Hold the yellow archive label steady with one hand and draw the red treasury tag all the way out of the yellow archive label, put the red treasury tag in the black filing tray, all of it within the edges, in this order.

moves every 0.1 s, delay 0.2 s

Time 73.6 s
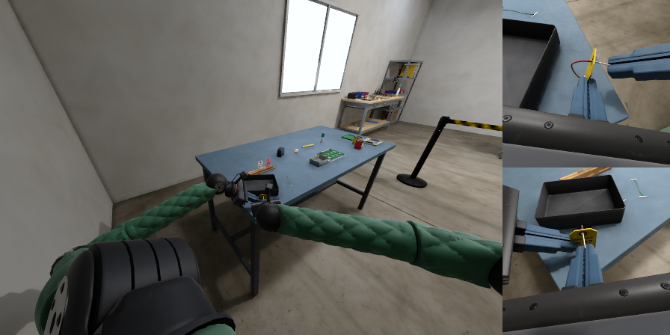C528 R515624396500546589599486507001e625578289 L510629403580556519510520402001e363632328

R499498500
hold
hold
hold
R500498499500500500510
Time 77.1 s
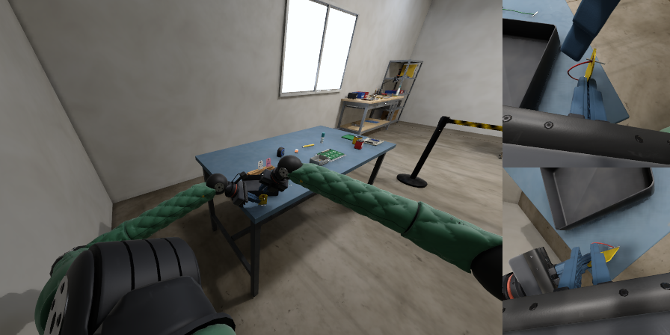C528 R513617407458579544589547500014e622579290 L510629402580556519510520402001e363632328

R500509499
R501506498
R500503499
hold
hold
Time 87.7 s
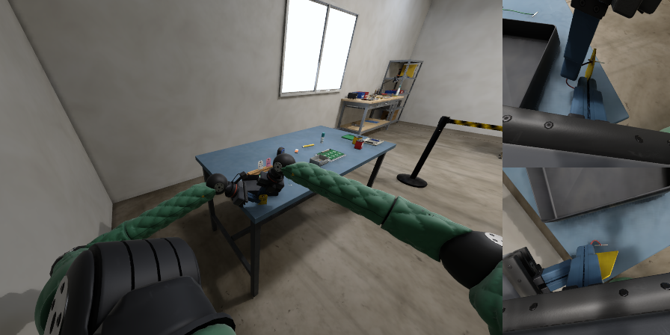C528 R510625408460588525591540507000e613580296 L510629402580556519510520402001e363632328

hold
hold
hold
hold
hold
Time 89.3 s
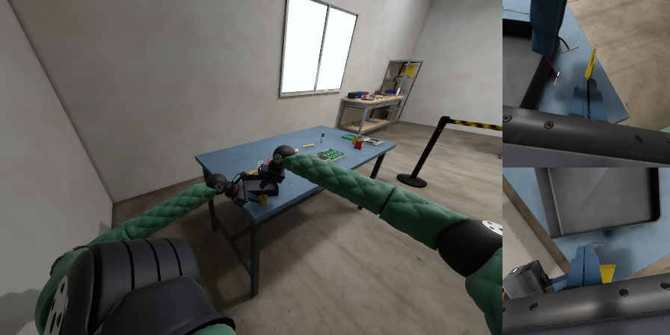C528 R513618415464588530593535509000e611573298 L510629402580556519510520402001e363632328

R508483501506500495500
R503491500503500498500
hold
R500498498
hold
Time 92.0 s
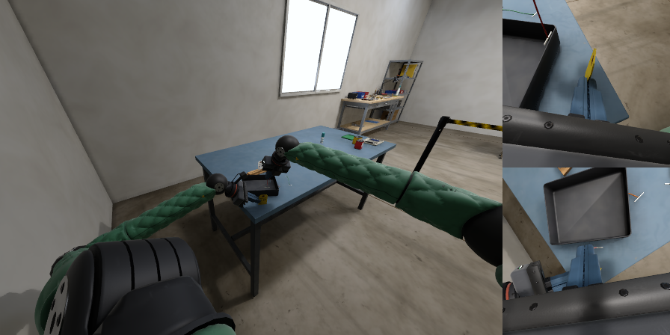C528 R519606417474586544597521515000e616562296 L510629402580556519510520402001e363632328

hold
hold
hold
hold
hold
hold
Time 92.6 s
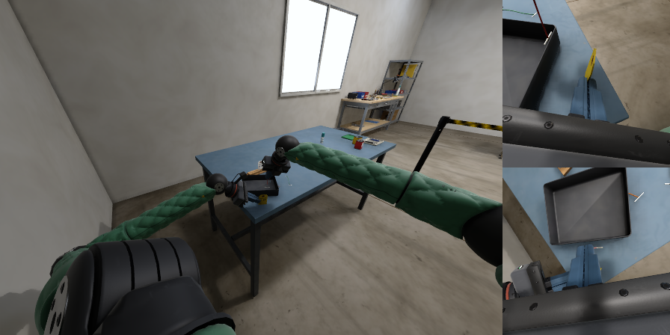C528 R519606417474586544597521515000e616562296 L510629402580556519510520402001e363632328

hold
hold
hold
hold
hold
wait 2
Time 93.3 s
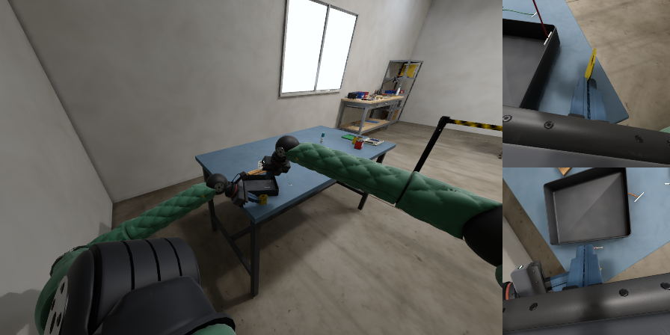C528 R519606417474586544597521515000e616562296 L510629402580556519510520402001e363632328

hold
hold
hold
hold
hold
hold
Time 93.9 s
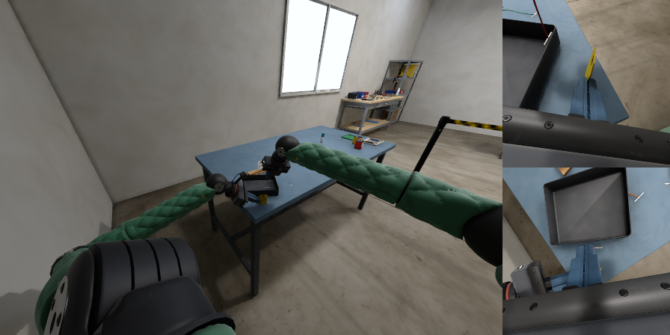C528 R519606417474586544597521515000e616562296 L510629402580556519510520402001e363632328

R501499511503500497500
R501500523506499494500
R501503532509499492500
R502505535510499492500
R502507533510500492500
R501506527509500493500
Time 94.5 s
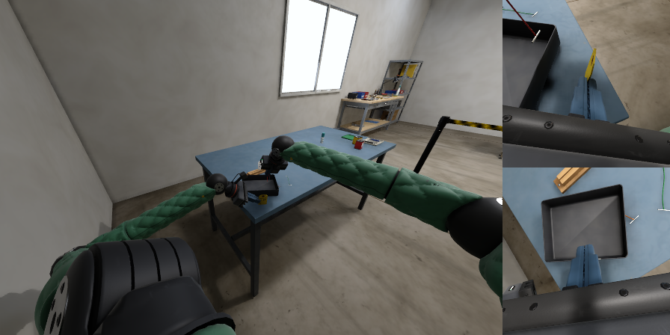C528 R520608428481584551598511518000e610561300 L510629402580556519510520402001e363632328

R501505519506500495500
R501503511504500497500
R501501505
hold
R500498498
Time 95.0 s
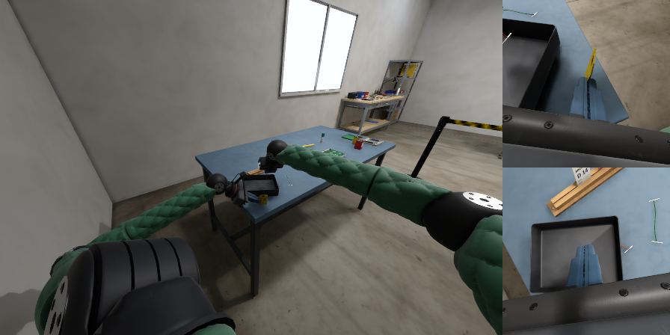C528 R521611440489579560598500519000e602561304 L510629402580556519510520402001e363632328

hold
hold
hold
hold
hold
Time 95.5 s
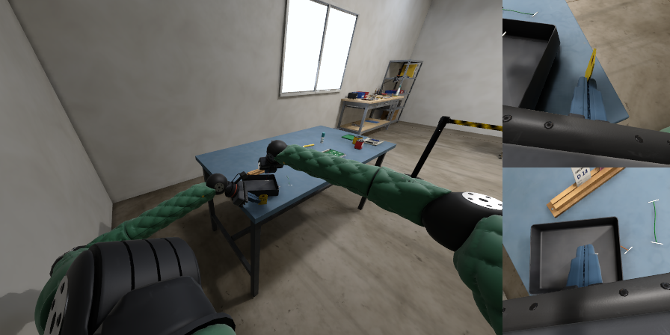C528 R521611440489579560598500519000e602561304 L510629402580556519510520402001e363632328

hold
R500509498
R499521498
R497528498
R494530496
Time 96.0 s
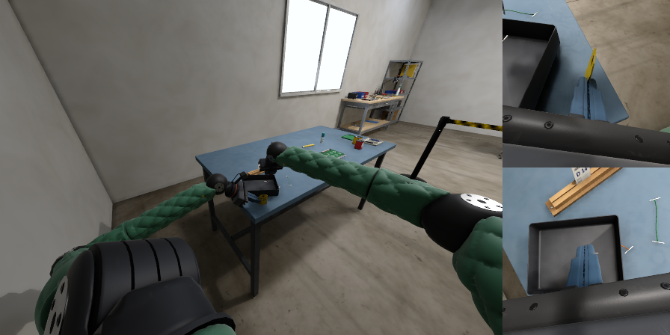C528 R521615440489579560598500519000e602562304 L510629402580556519510520402001e363632328

R491530494
R490525493
R490520494
R492515495
R495509496
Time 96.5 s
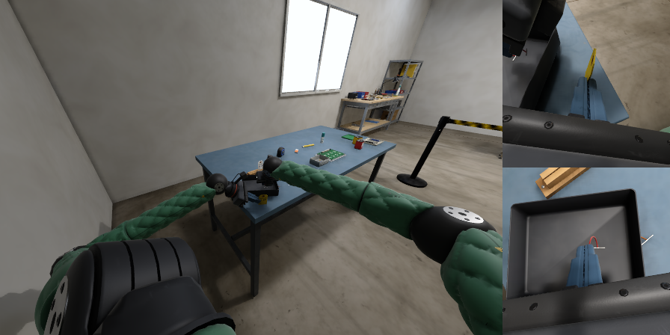C528 R517630438489579560598500519000e600571304 L510629402580556519510520402001e363632328

R498504497
R499501498
hold
hold
hold
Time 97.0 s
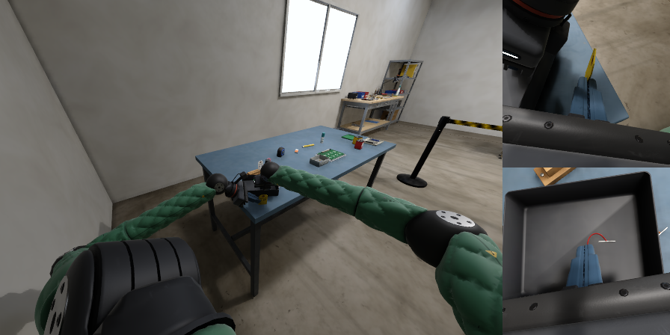C528 R515634437489579560598500519000e599574305 L510629402580556519510520402001e363632328

hold
hold
hold
hold
hold
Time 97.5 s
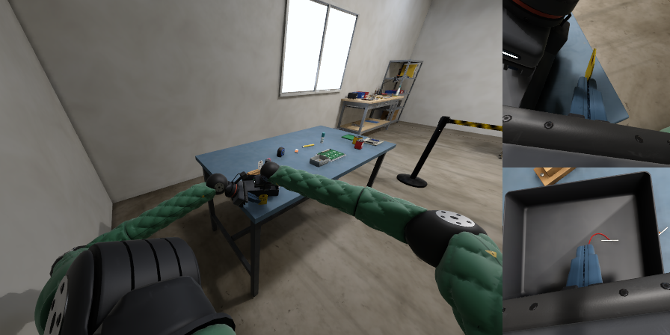C528 R515634437489579560598500519000e599574305 L510629402580556519510520402001e363632328

hold
hold
hold
hold
hold
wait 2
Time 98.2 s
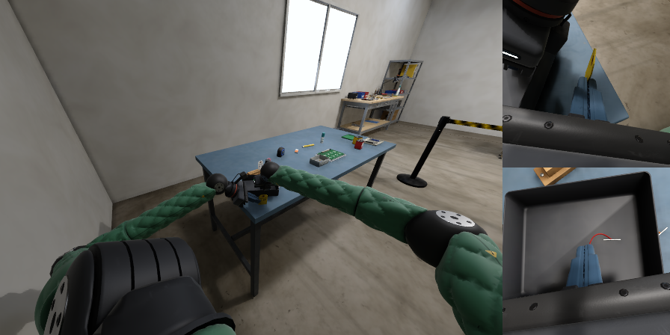C528 R515634437489579560598500519000e599574305 L510629402580556519510520402001e363632328

hold
hold
hold
hold
hold
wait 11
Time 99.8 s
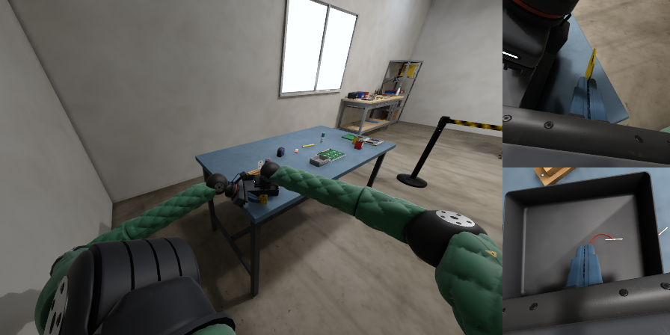C528 R515634437489579560598500519000e599574305 L510629402580556519510520402001e363632328

hold
hold
hold
hold
hold
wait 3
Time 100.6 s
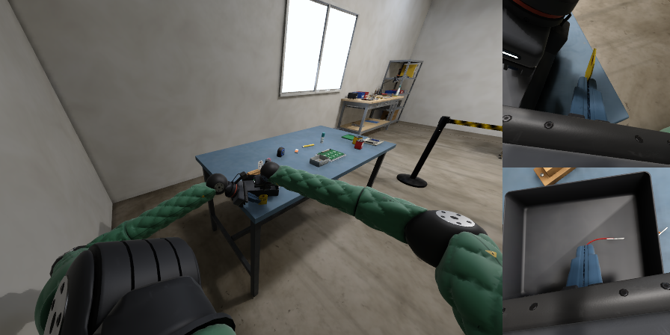C528 R515634437489579560598500519000e599574305 L510629402580556519510520402001e363632328

hold
hold
hold
hold
hold
hold
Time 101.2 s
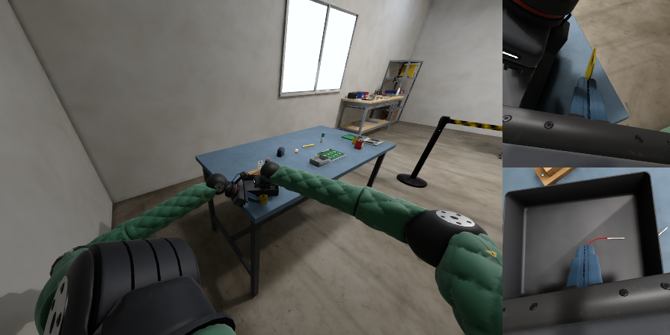C528 R515634437489579560598500519000e599574305 L510629402580556519510520402001e363632328

hold
hold
hold
hold
hold
hold
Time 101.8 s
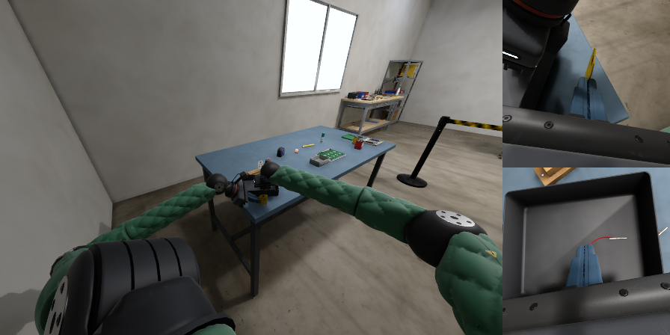C528 R515634437489579560598500519000e599574305 L510629402580556519510520402001e363632328

hold
hold
hold
hold
hold
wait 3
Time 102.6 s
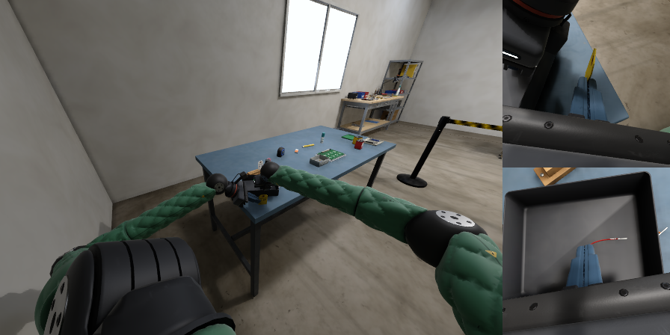C528 R515634437489579560598500519000e599574305 L510629402580556519510520402001e363632328

hold
hold
hold
hold
hold
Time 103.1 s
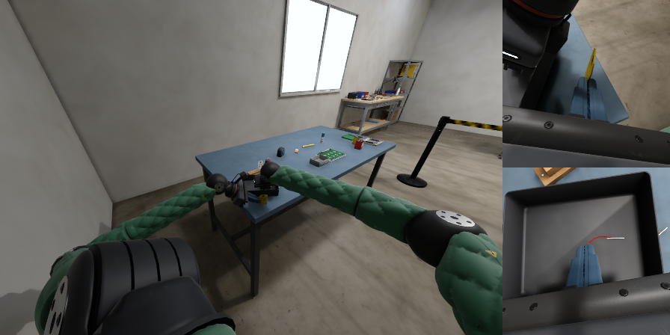C528 R515634437489579560598500519000e599574305 L510629402580556519510520402001e363632328

hold
R500498498500500500524
hold
hold
hold
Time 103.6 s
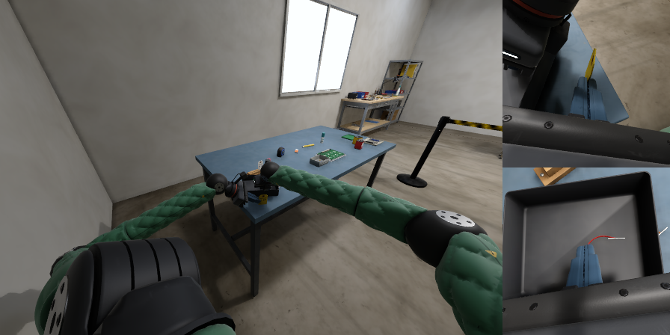C528 R515634437489579560598500519000e599574305 L510629402580556519510520402001e363632328

hold
hold
hold
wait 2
R500493498e495497502
R501487496
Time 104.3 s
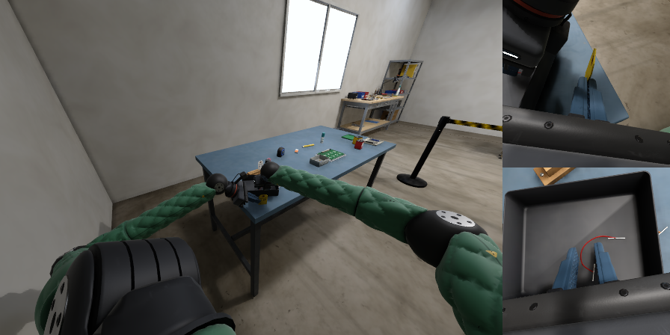C528 R515634437489579560598500519024e599574305 L510629402580556519510520402001e363632328

R504482493
R509479490
R516474486
R523472483
R528471480
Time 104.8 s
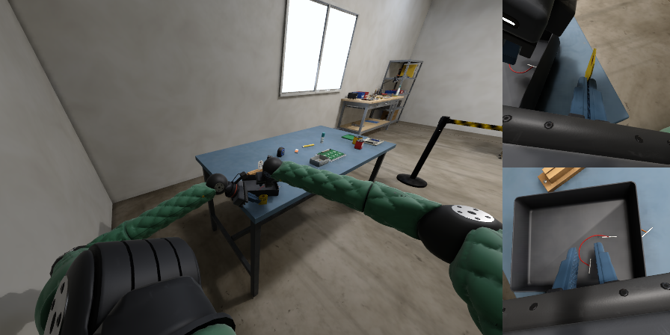C528 R518627434489579560598500519024e603569303 L510629402580556519510520402001e363632328

R531469478
R531469477
R531469478
R529472479
R527474481
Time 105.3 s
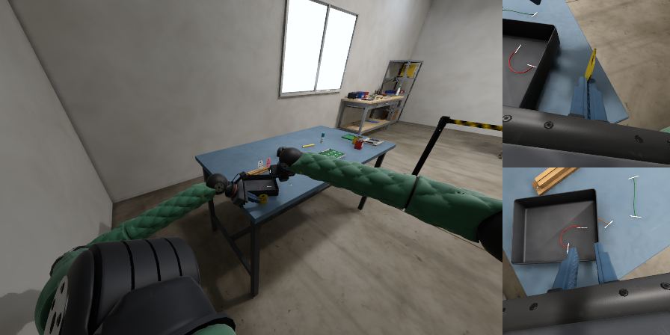C528 R533611423489579560598500519024e619560294 L510629402580556519510520402001e363632328

R520480485e514491489
R512487490e507494494
R505493495
hold
hold
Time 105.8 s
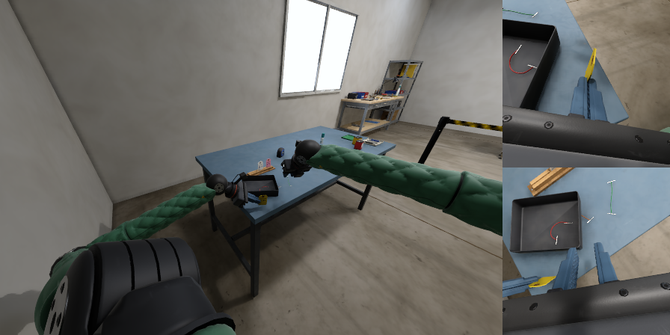C528 R544603416489579560598500519024e630554286 L510630402580556519510520402001e363633328

R500498498
hold
hold
R500498499 L498489499500498500500
L496479501499495499500
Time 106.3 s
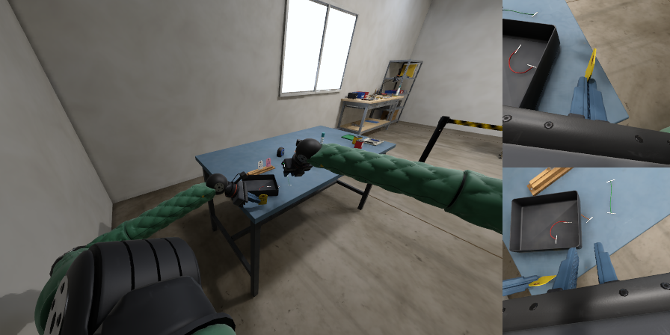C528 R544602416489579560598500519024e631554285 L510629402580556519510520402001e363632328

L495473504498493499500
L494474507497492499500e502494510
L493476516497492499500
L493482525497492499500
L493488535497492499500
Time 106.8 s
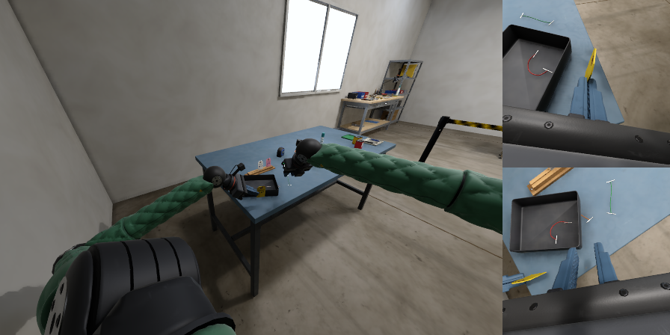C528 R544602416489579560598500519024e631554285 L508619405579556525519517403001e363631330

L493493542497491498500
L493497546497491498500
L493497548497491499500e508489524
L493497549497491499500e507486525
L493498548497491499500e508487524
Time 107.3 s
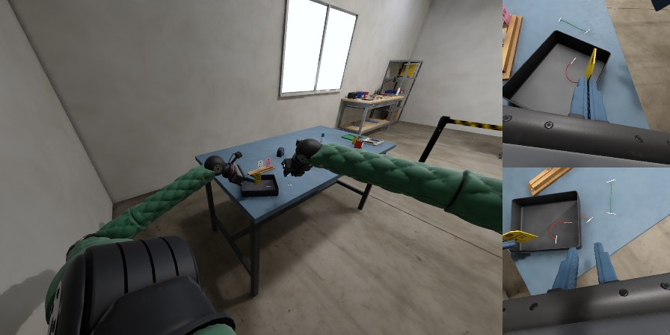C528 R544602416489579560598500519024e630554285 L504615427575556534536509407001e366629338

L493498548498491499500e510487524
L493497547498492499500
L493499546498492499500
L494501542498493499500
L496505536499494499500
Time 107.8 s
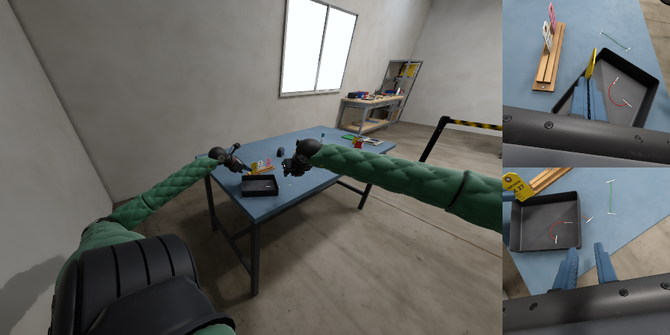C528 R544602416489579560598500519024e631553285 L500615454571557542549503413001e371622350

L497508531499496500500
L498511523499497500500
L500512515
L500512509
L500509505
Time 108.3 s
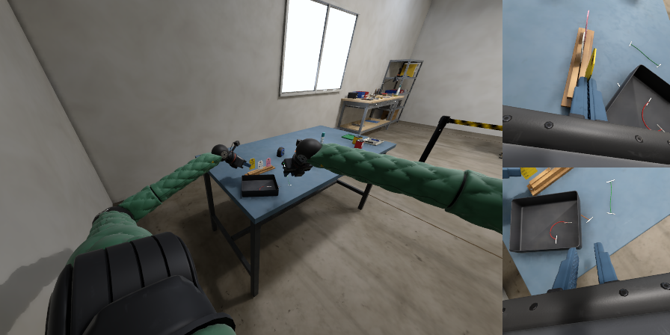C529 R541602417488579560598500519024e629553286 L496620472567558546557500418001e372617358

L500506501
L500503499
L500500499
hold
hold
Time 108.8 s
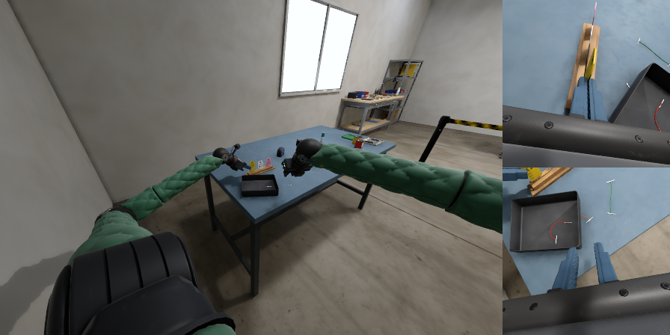C528 R544602416489579560598500519024e631553285 L499624473568557546556500417001e376618359

hold
L500499498
L500501499
L500502499
L500502498
L499501498
L499500498
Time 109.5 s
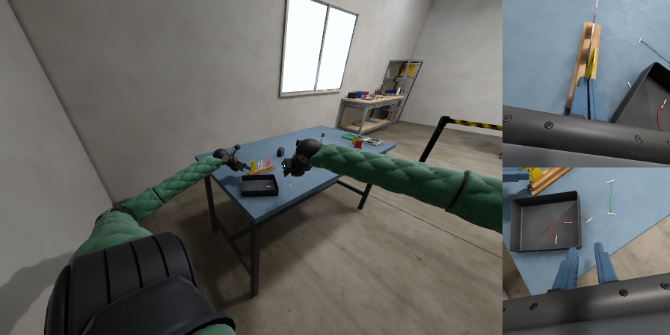C528 R544602416489579560598500519024e631553285 L499626474567557546557500418001e376618359

hold
hold
hold
L500500499
L500502499
L500503498
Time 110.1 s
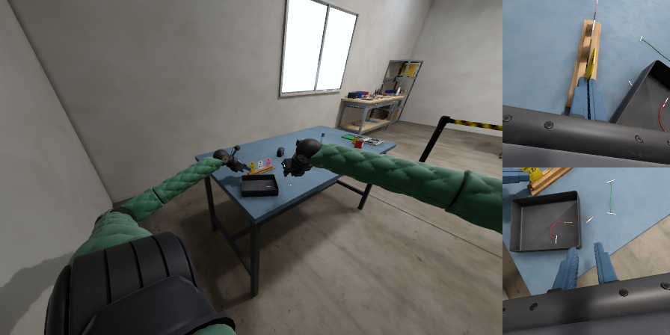C528 R544602416489579560598500519024e631553285 L499627474567557546557500418001e376619358

L500503498
L500502498
L500501499
hold
hold
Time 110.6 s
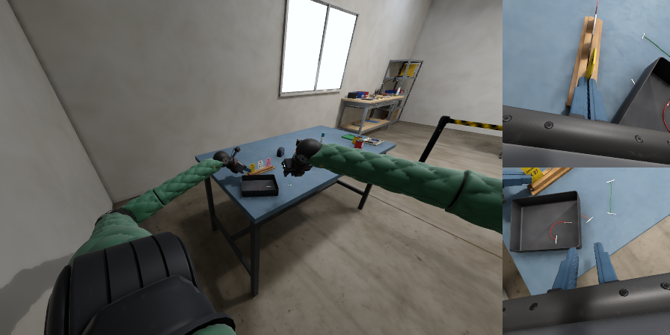C528 R544602416489579560598500519024e631553285 L499629474567557546557500418001e376620358

L500498498500500500515
Le501497504
hold
hold
hold
hold
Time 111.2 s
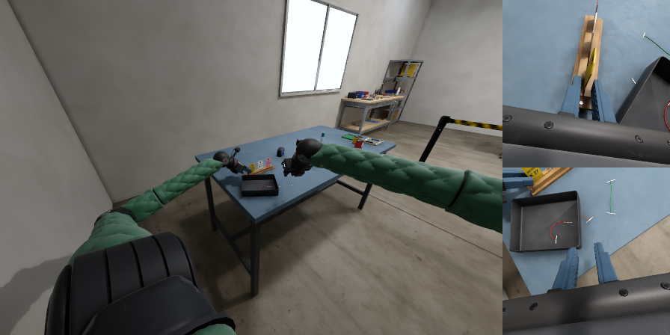C528 R544601416489579560598500519024e631553285 L499629474567558546557500418016e376619358

hold
L497496497
L494493494
L490488491
L485482489
L481476486
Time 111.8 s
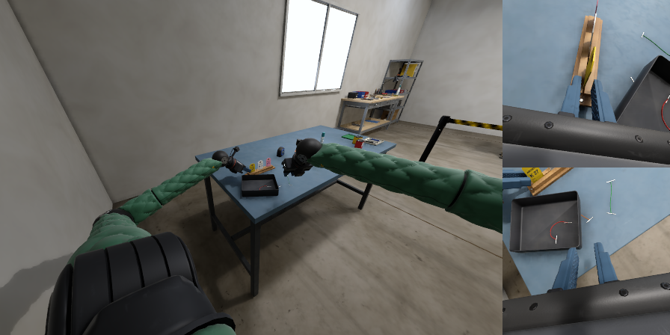C529 R541601417488579560598500519024e629553286 L494627473567557547557500418016e373619357

L478471483
L476467481
L475466481
L476468482
L478471484
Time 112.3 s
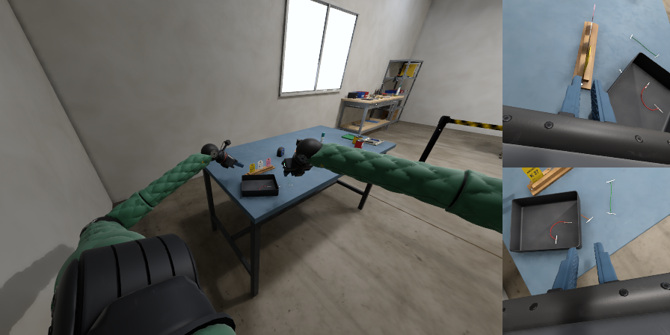C528 R544601416489579560598500519024e631553285 L486614465568557546557500418016e370621350

L484479488
L490485492
L496492495
hold
hold
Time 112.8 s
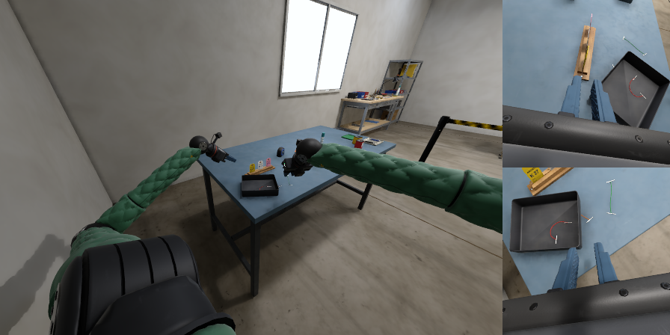C528 R544601416489579560598500519024e631553285 L477603459567557546557500418016e367623344

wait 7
L501497499
hold
hold
hold
hold
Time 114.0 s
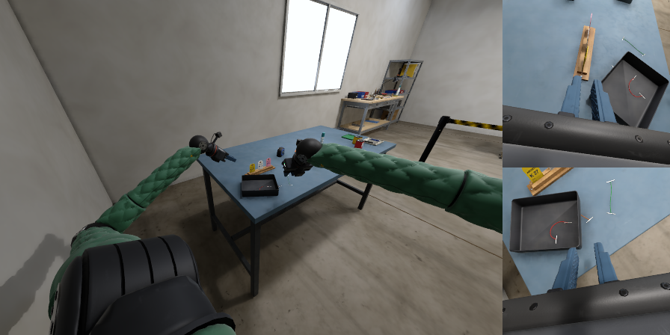C528 R544601416489579560598500519024e631553285 L477603459567558546557500418016e367623344

hold
hold
hold
hold
hold
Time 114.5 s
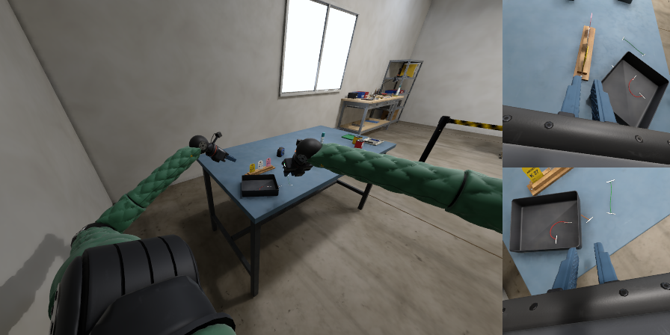C528 R544601416489579560598500519024e631553285 L477603459567558546557500418016e367623344

hold
hold
hold
hold
hold
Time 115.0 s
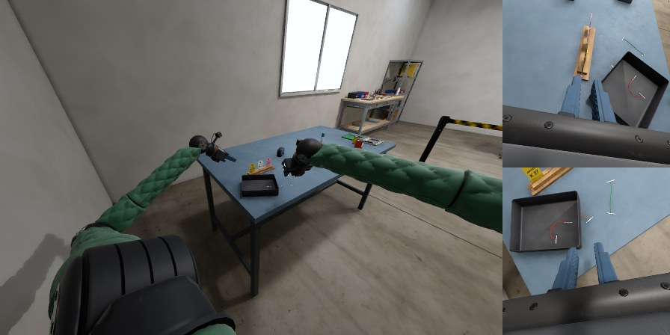C528 R544601416489579560598500519024e631553285 L477603459567558546557500418016e367623344

done
